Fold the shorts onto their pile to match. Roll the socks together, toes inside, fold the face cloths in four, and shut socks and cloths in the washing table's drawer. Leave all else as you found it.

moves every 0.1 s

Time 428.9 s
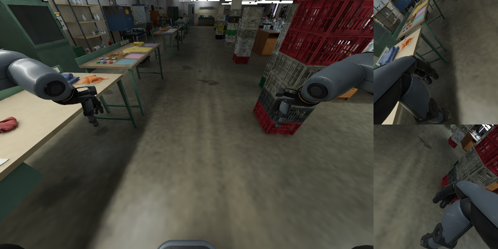C542 R594580350500600500533500594070t517504623i527590625m506590624r484590621e626527247 L411580349500600500533500406066t517495623i527412625m506412624r484412621e380527246 E500542

L499500499 B510500540
R499500500 B512500545
L499500500 B514501551
R499500501 B515501556
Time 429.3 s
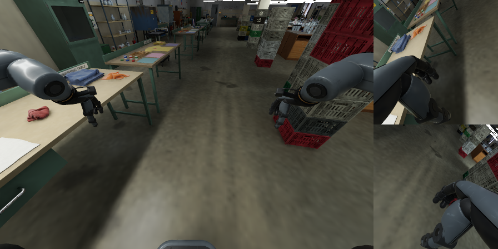C542 R594580350500600500533500594070t517504623i527590625m506590624r484590621e626527243 L411580349500600500533500406066t517495623i527412625m506412624r484412621e381527247 E500542

B516501561
R499499500 B518501565
L499500499 B519501570
B520501574
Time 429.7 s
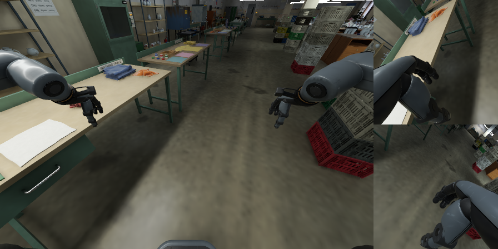C542 R594580350500600500533500594070t517504623i527590625m506590624r484590621e626527242 L411580349500600500533500406066t517495623i527412625m506412624r484412621e381527248 E500542

R499500501 B521501577
B521502580
B522502582
B522502583
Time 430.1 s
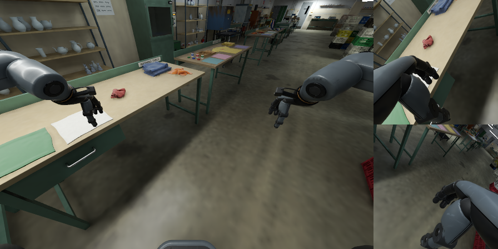C542 R594580350500600500533500594070t517504623i527590625m506590624r484590621e625527247 L411580349500600500533500406066t517495623i527412625m506412624r484412621e380527245 E500542

B522502583
B522502584
B523502583
B523502581
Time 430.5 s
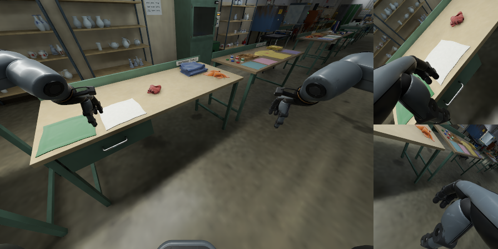C542 R594580350500600500533500594070t517504623i527590625m506590624r484590621e626527242 L411580349500600500533500406066t517495623i527412625m506412624r484412621e381527248 E500542

B522502580
B521502579
B520502576
B520502572
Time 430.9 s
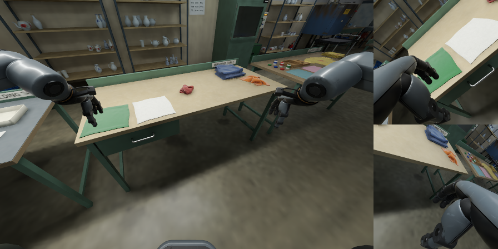C542 R594580350500600500533500594070t517504623i527590625m506590624r484590621e626527243 L411580349500600500533500406066t517495623i527412625m506412624r484412621e381527247 E500542

B519502568
B518502564
B516502560
B515501555
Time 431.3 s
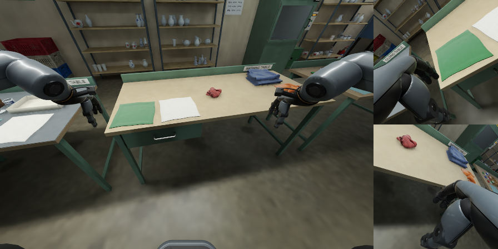C542 R594580350500600500533500594070t517504623i527590625m506590624r484590621e626527247 L411580349500600500533500406066t517495623i527412625m506412624r484412621e380527245 E500542

R500499498 B514501550
L501499500 B512501545
R501500500 B510501540
R501500499 B509501533
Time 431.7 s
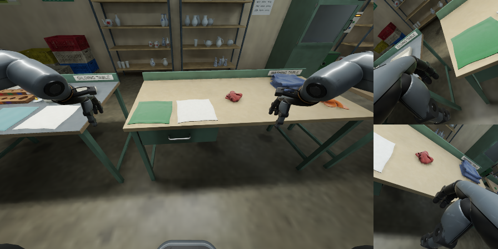C542 R594580350500600500533500594070t517504623i527590625m506590624r484590621e626527245 L411580349500600500533500406066t517495623i527412625m506412624r484412621e381527246 E500542

B507501527
R501500499 L501500500 B505501520
B503501513
R501500499 B502501506
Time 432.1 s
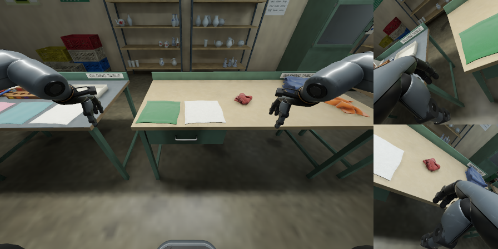C542 R594580350500600500533500594070t517504623i527590625m506590624r484590621e626527246 L411580349500600500533500406066t517495623i527412625m506412624r484412621e380527245 E500542

R501500499
L501500500
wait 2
B500500500
E500504
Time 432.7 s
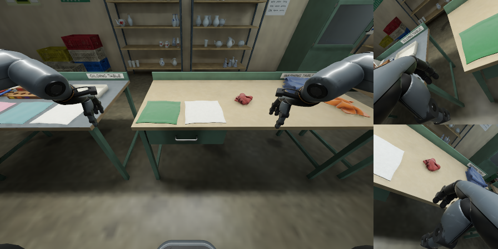C542 R594580350500600500533500594070t517504623i527590625m506590624r484590621e626527247 L411580350500600500533500406066t517495623i527412625m506412624r484412621e380527246 E500542

E500511
E500514
hold
hold
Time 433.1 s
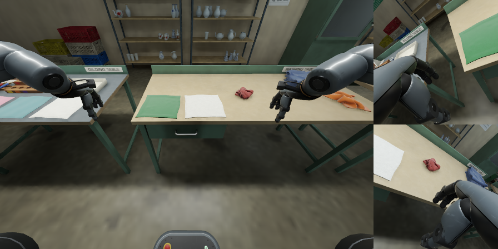C545 R594579350500600500533500594070t517504623i527590625m506590624r484590621e626526247 L411579350500600500533500406066t517495623i527412625m506412624r484412621e380526246 E500545

hold
hold
hold
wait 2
B502500500
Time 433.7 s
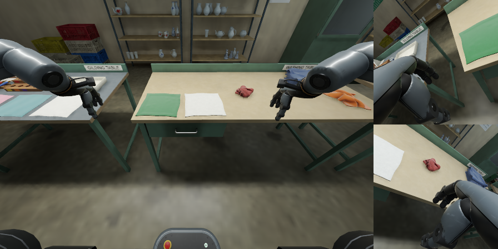C545 R594579350500600500533500594070t517504623i527590625m506590624r484590621e626526247 L411579350500600500533500406066t517495623i527412625m506412624r484412621e380526246 E500545

B511500500
B523500500
B536500498
B547500496
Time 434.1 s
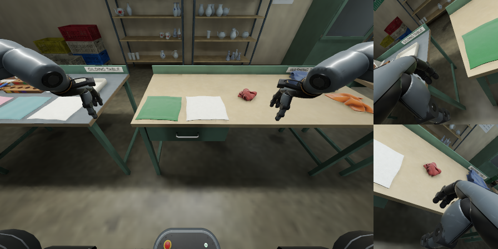C545 R594579350500600501533499594070t517504623i527590625m506590624r484590621e626526245 L411578350500600501533501406066t517495623i527412625m506412624r484412621e380526244 E500545

B555499496
B559499497
B562499499
B562499501
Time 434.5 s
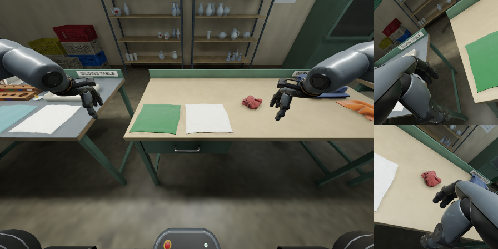C545 R594579350500600500533500594070t517504623i527590625m506590624r484590621e626526244 L411579350500600500533500406066t517495623i527412625m506412624r484412621e380526243 E500545

B559499501
B553499501
B544499502
B533499502
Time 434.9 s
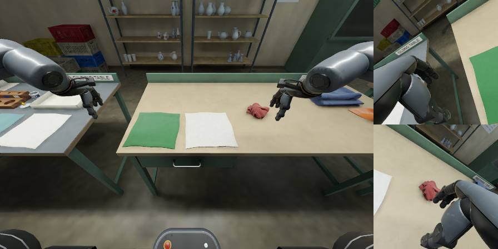C545 R594579350500600500533500594070t517504623i527590625m506590624r484590621e626526244 L411579350500600500533500406066t517495623i527412625m506412624r484412621e380525243 E500545

B521499503
B509499502
hold
hold
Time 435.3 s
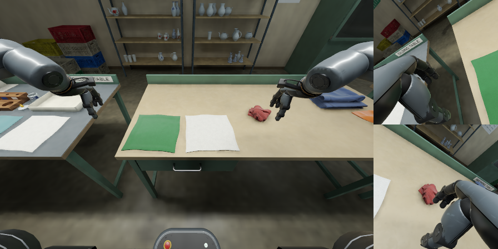C545 R594579350500600500533500594070t517504623i527590625m506590624r484590621e626526247 L411579350500600500533500406066t517495623i527412625m506412624r484412621e380526246 E500545

hold
hold
hold
hold
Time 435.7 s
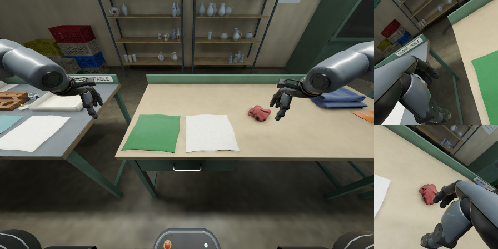C545 R594579350500600500533500594070t517504623i527590625m506590624r484590621e626526247 L411579350500600500533500406066t517495623i527412625m506412624r484412621e380526246 E500545

hold
R500500499 L500500499 B500500500
R500505500e500505500 L500505500e500505500
R500512501e500512500 L500512501e500512500
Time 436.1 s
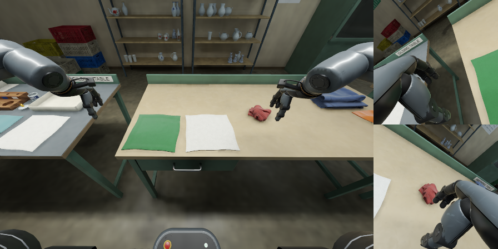C545 R594579350500600500533500594070t517504623i527590625m506590624r484590621e626525247 L411579350500600500533500406066t517495623i527412625m506412624r484412621e380525246 E500545

R500519500e500519500 L500519500e500519500
R500524500e500521500 L500524500e500521500
R500525500e500521500 L500525500e500521500
R500523500e500521500 L500523500e500521500
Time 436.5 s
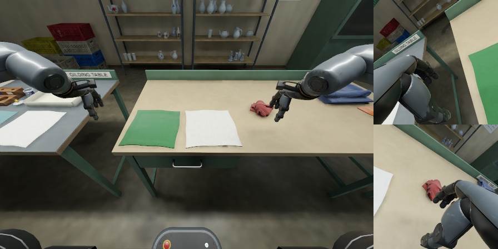C545 R594580350500600500533500594070t517504623i527590625m506590624r484590621e626526247 L411580350500600500533500406066t517495623i527412625m506412624r484412621e380526246 E500545

R500521500e500521500 L500521500e500521500
R500520500e500521500 L500520499e500521500
R500516500e500521500 L500516500e500521500
R500508499e500514499 L500508500e500514500
